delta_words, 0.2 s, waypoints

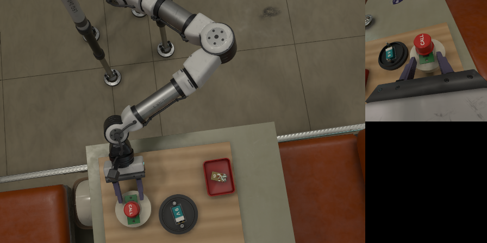R -156 1192 -13, 12 57 -81, -99 0 -15, 52. Camera 2121, 0 98 18, 100 0 0

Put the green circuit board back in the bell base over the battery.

R right 5 up 20 near 1 tipaway 1 close 28
